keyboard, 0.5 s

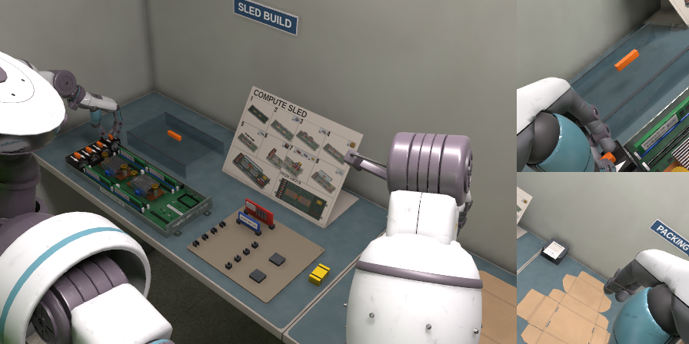R 266 602 614, 0 100 0, 67 0 75, 119, tips 21 -14 152, 30 130 154, 6 130 155. L -480 1059 1598, 5 100 0, -81 4 -58, 5, tips 22 -45 153, 33 -73 154, 9 -68 154. Base. Camera 1133, 1 60 80, 100 -2 0

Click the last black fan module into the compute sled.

L> f13 w1 x5
